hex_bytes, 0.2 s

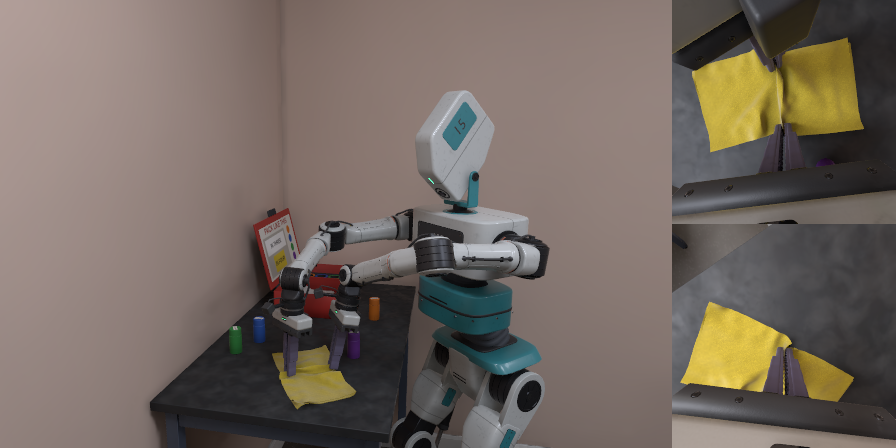R -125 649 1238, -5 100 -4, -62 0 78, 4. L -5 647 1276, -20 98 -6, -28 0 96, 5. Base. Camera 669, 0 19 98, 100 0 0

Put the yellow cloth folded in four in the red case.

8068037A37F080D7FBFFF8107FA7A6800800800F2B800800800
